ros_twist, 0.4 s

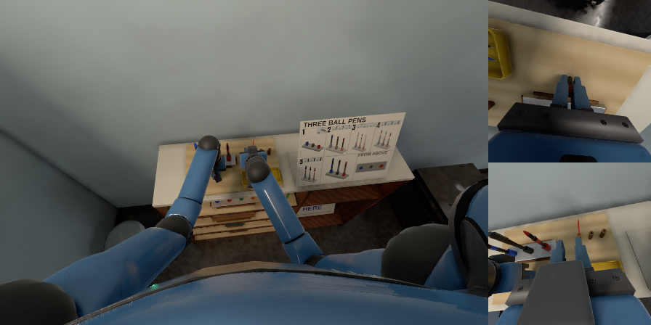R 582 -94 150, 79 -1 -61, -1 -100 0, 22. L 548 58 36, 0 0 -100, 0 100 0, 12. Base. Camera 98 -8 859, 52 -7 -85, -13 -99 0

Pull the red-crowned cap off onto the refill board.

right_twist: {linear: {x: 0.000, y: 0.000, z: 0.000}, angular: {x: 0.00, y: 0.00, z: 0.00}}
right_gripper: {position: 0.022}
left_twist: {linear: {x: 0.000, y: 0.000, z: -0.007}, angular: {x: 0.00, y: 0.00, z: 0.00}}
left_gripper: {position: 0.026}
cmd_vel: {linear: {x: 0.000, y: 0.000}, angular: {z: 0.000}}
